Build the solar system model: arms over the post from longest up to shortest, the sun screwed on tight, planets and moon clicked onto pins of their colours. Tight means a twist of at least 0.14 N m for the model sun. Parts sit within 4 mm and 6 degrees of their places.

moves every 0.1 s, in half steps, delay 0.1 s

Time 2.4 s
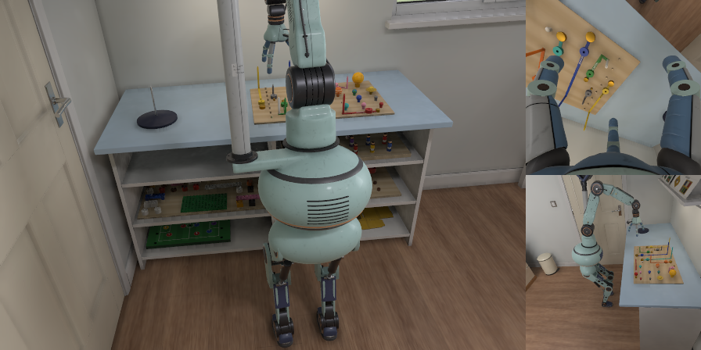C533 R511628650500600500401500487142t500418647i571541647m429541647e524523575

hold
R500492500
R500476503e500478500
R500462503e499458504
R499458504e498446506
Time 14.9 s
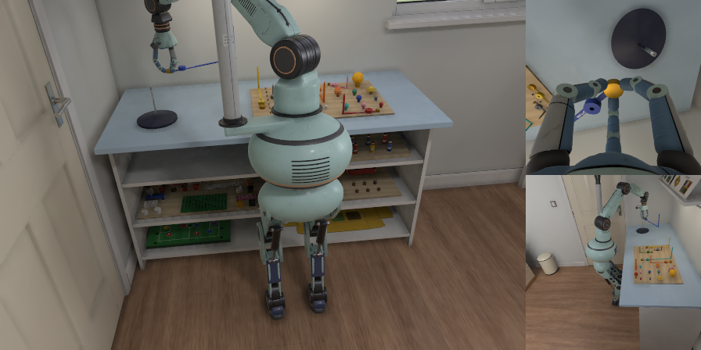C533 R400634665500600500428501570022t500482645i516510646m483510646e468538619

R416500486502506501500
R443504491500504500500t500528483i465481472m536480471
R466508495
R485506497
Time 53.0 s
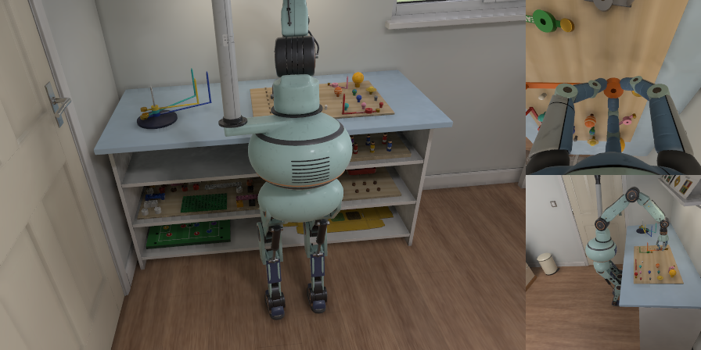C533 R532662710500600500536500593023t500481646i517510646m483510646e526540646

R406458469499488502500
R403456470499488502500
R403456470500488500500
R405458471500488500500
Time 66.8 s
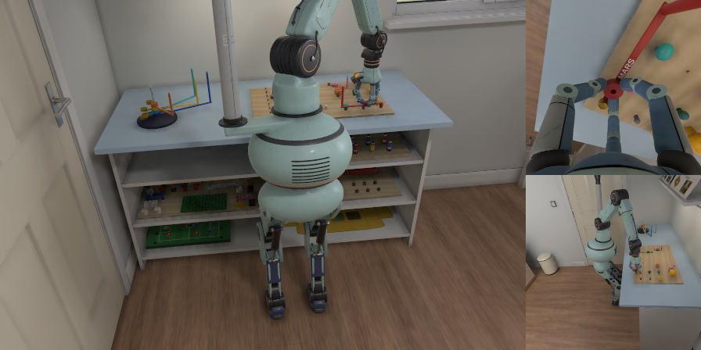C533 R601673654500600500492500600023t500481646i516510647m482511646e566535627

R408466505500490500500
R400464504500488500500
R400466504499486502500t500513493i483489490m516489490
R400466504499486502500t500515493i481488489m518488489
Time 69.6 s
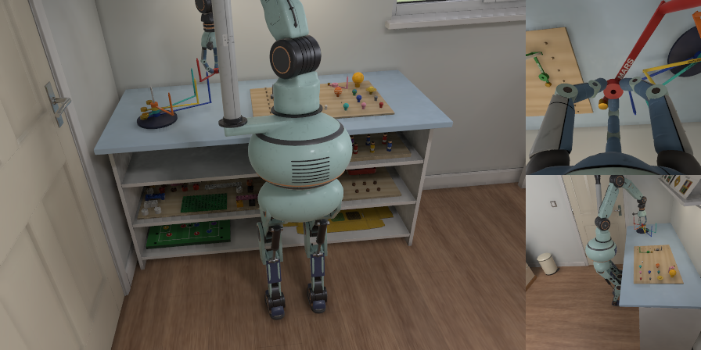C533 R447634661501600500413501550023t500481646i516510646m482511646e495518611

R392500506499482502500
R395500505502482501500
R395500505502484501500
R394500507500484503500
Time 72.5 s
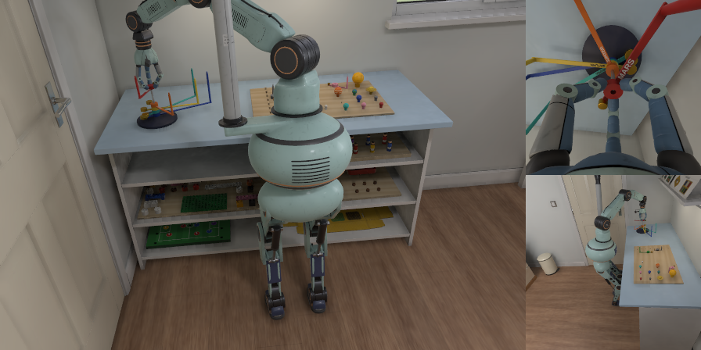C533 R382648660498600499402498521023t500481646i515510646m482511646e454556619

R500544500
R499554502
R500550500
R500540500
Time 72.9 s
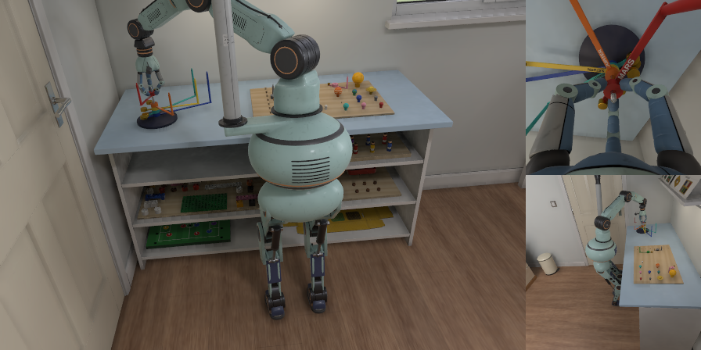C533 R382658660498600499402498521023t500481646i515510646m482511646e452561620

R500528500
R500520500t500511495i486491492m515489491
Rt500504499i495497498m505496498
Rt500499500i501501500m499501500
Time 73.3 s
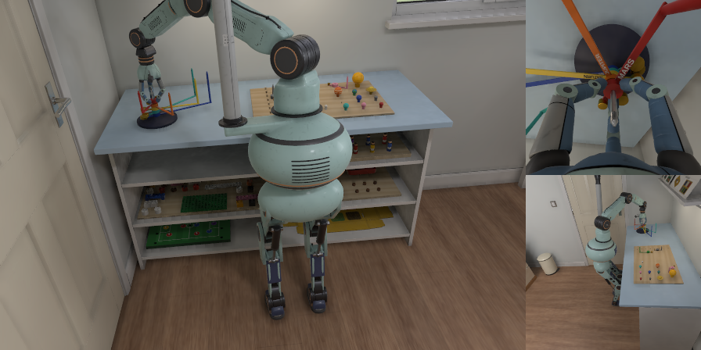C533 R382664660498600499402498521023t500481646i515510646m482511646e451563621

Rt500497500i503502500m497502500
R500500500t500495500i504502500m496503500
Rt500493500i507504500m494503500
Rt500495500i506503500m497502500
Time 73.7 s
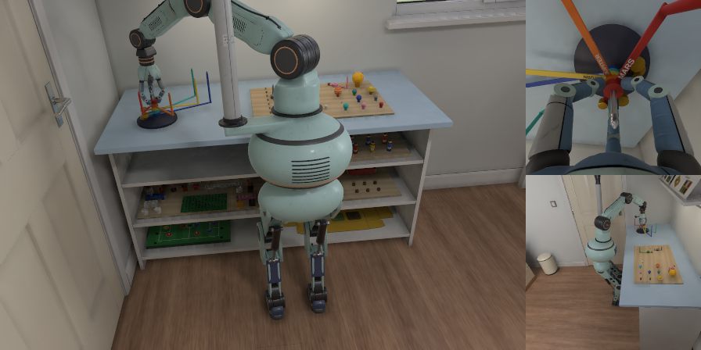C533 R382664660498600499402498521031t500476647i519512647m478513646e451563621

Ri504502500
Ri501500500
hold
hold
R500482500
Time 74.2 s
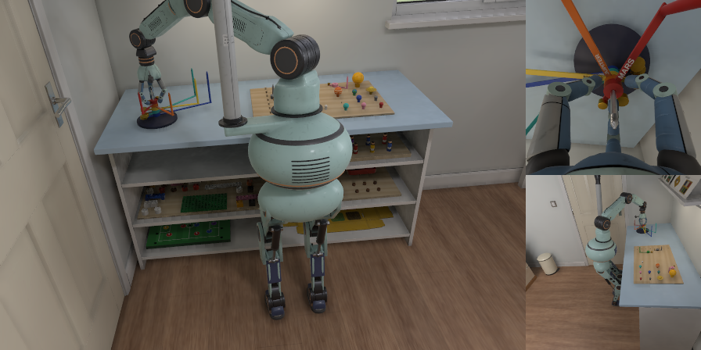C533 R382664660498600499402498521039t500472646i524514647m476514646e451563621

R500458500
R503432500
R507416500i499499500m500499500
R523422502500502500500t500504499i495497498m505497498
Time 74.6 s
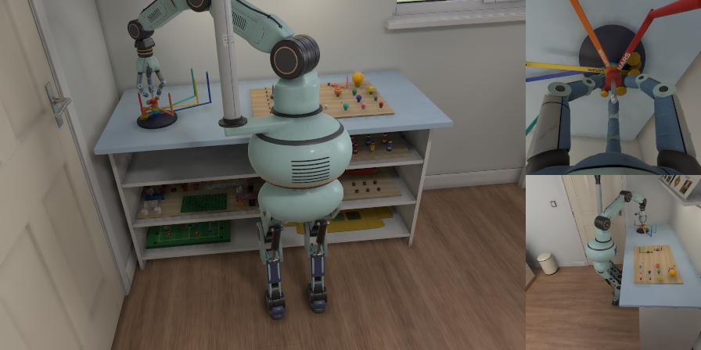C533 R383653660498600499402498521039t500472646i524514647m476514646e453558620

R545442506500504500500t500501500i499500500m500499500
R578460512500510500500t500504499i494497498m506497498
R607468516498514499500t500499501i502501501m499501501
R620480515498516499500
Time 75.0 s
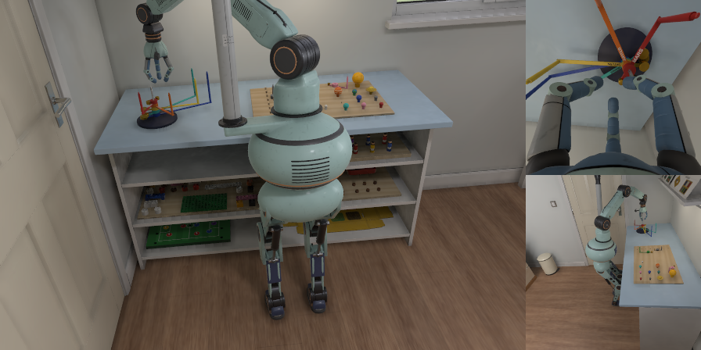C533 R395641662497600500403497526031t500475646i520512645m479512645e462544619

R627490516500520497500
R630500518500524497500t500499500
R630506518500526497500
R627516516500526497500
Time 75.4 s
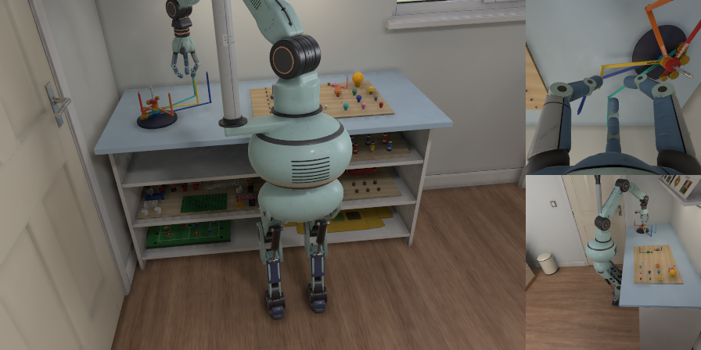C533 R423639666497600500409498541036t500474647i522513647m478513646e478530619

R626524517500526497500
R626532517500526497500
R626536517500528497500
R624538516500528497500
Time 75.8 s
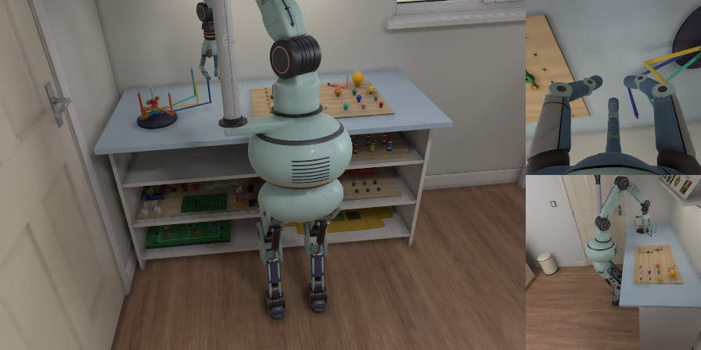C533 R451645670498600500419499558037t500473647i523513647m478513646e491524620

R621538516500526497500
R624538516500526497500
R624538516501524498500
R624538516501522498500
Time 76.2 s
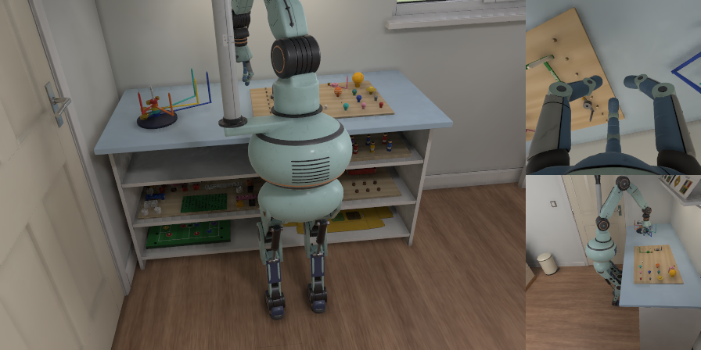C533 R478653673499600500432500573037t500473647i523513647m478513646e501523623

R621538516500522497500
R619536517500518497500
R613536515501516498500
R592532513501512498500
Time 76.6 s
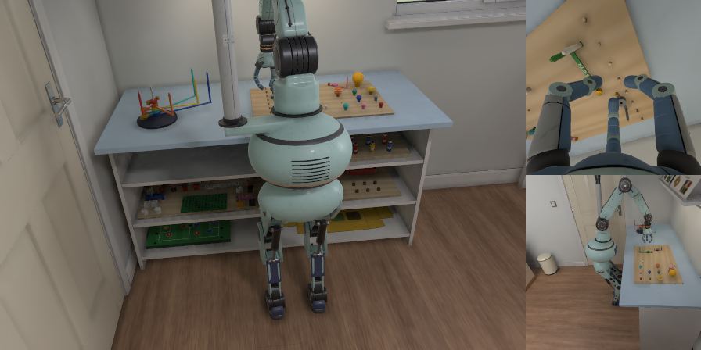C533 R505662677499600500444500583037t500473647i523513647m478513646e512525630

R566524511501508498500
R538524505
R518524503
R506514502
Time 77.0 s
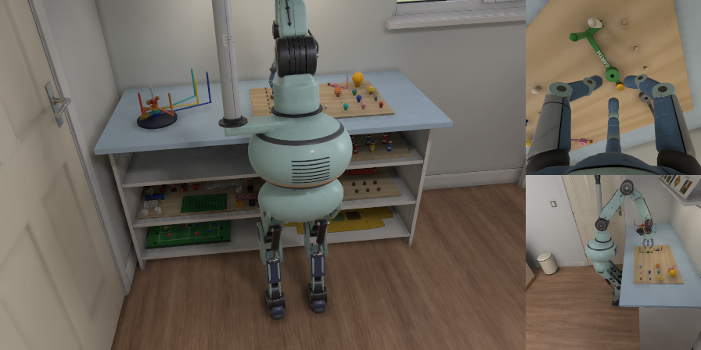C533 R517668678499600500448500586037t500473647i523513647m478513646e519528635

R502504501
hold
hold
R499514502
R500530503
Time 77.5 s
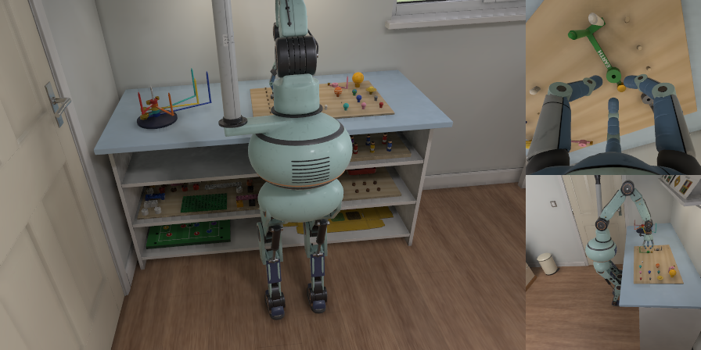C533 R518669679500600500448500586037t500473647i523513647m478513646e519530636

R500544503
R500550503
R500542503
R500528500
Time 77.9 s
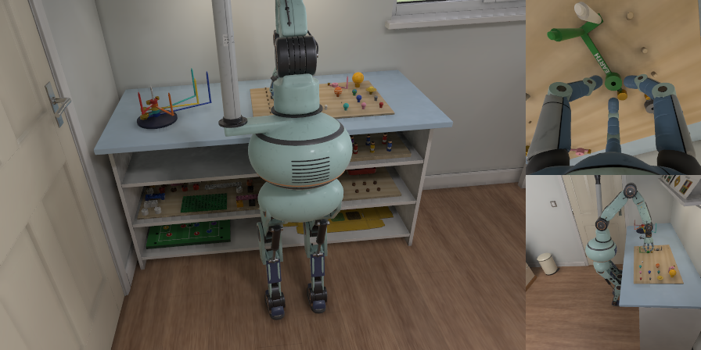C533 R518679679500600500448500586037t500473647i523513647m478513646e519537643

R501514498
hold
R500500500
Rt500505500i496497500m504497500
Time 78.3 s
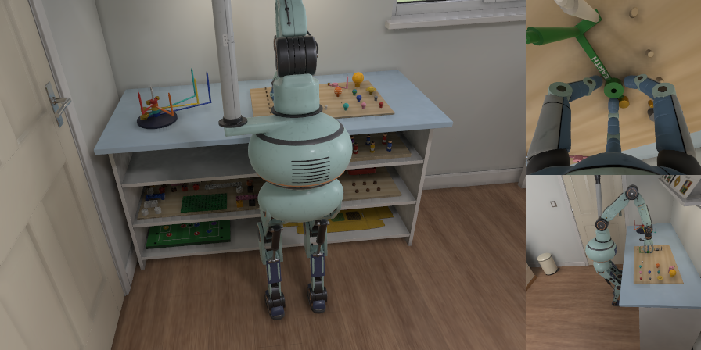C533 R518681679500600500448500586037t500473647i523513647m478513646e519538644

hold
Rt500505500i495497500m504497500
Rt500505500i495498500m504498500
Rt500505500i495498500m504498500
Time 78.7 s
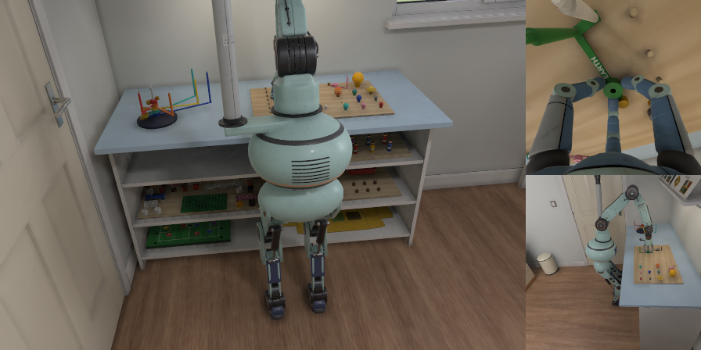C533 R518681679500600500448500586027t500479647i519511647m481511647e519538644

Rt500503499i496498498m504498498
Rt500508496i488493494m512493494
Rt500514493i481489489m519489489
Rt500516492i480488488m521488488
hold
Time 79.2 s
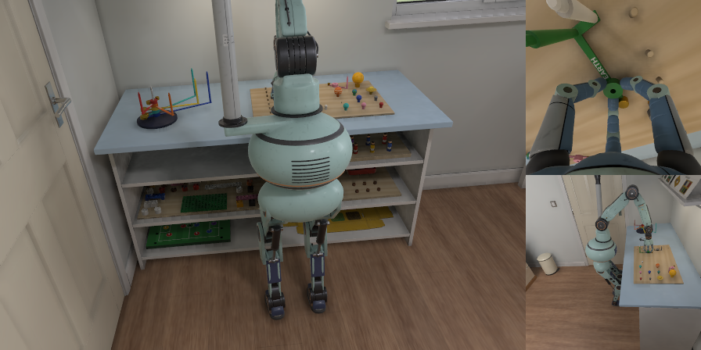C533 R518681679500600500448500586023t500481646i517510647m482510646e519538644

Rm520489488
hold
Ri480490489
R500498500
R500486500
R498472499
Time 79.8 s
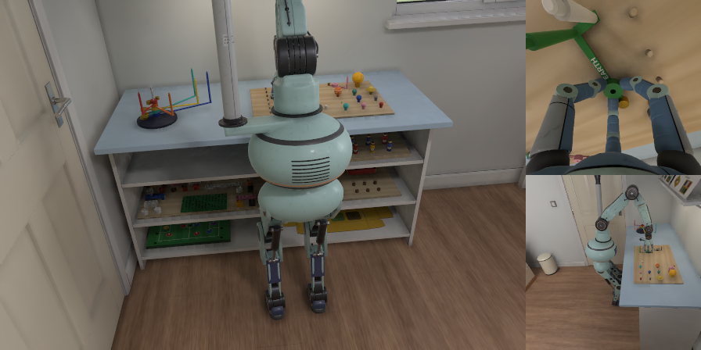C533 R518681679500600500448500586023t500481646i517509646m482510646e519538644

R494464498
R487462498500498500500
R467460498500494500500
R445458494498488499500
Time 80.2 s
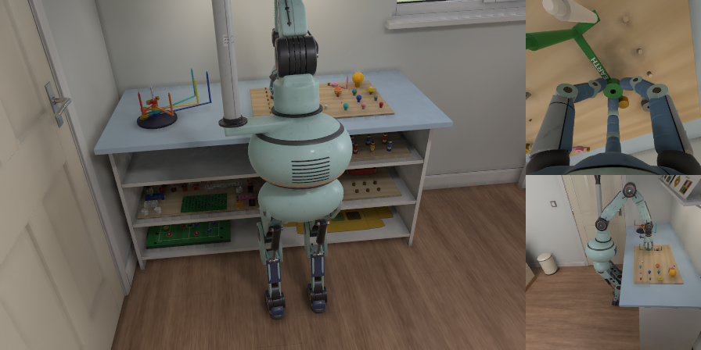C533 R516673679500600500447500585023t500481646i517510646m482510646e518533640

R424456489498482499500
R411450490500478500500
R407446489500474500500
R408448487499470502500
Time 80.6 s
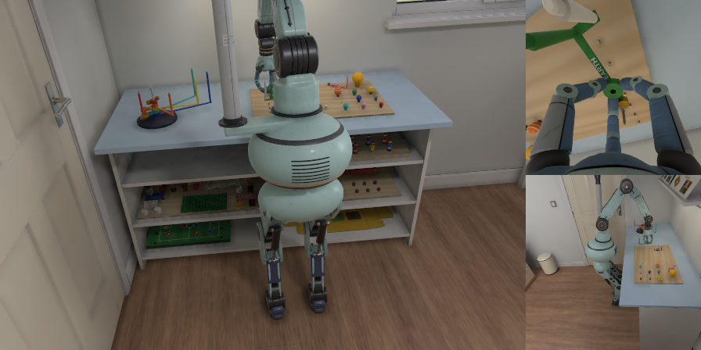C533 R499663677501600500436500577023t500481646i517510646m482510646e510527632

R407448489499468502500
R405446491499466502500
R407450489499466502500
R407452489499464502500
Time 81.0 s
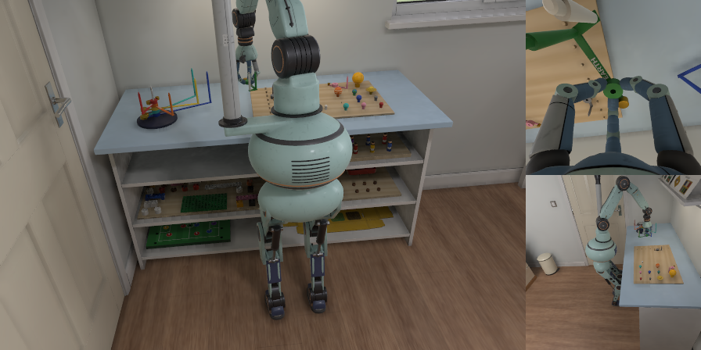C533 R478651674500600500419500558023t500481646i517510646m482510646e503522624

R408454490500464500500
R408460490502464501500
R407466489500462503500
R408470487499462502500
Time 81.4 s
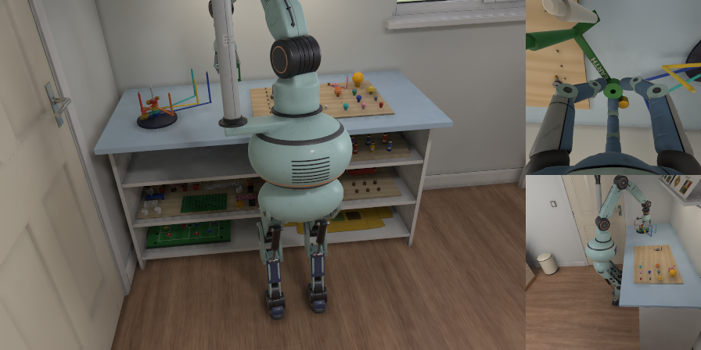C533 R458642672500600501406500534023t500481646i517510646m482510646e497521619

R407474489499464502500t500514493m521490488
R404476490499464502500
R401482490500464500500
R399486489500464500500
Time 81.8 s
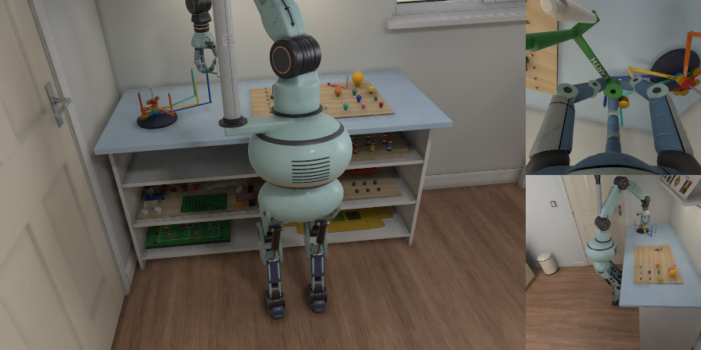C533 R437636670500600500400500507023t500481646i517510646m483510646e489524618

R396490486499464502500
R393494487499464502500
R392498489502466501500
R392500489502470501500
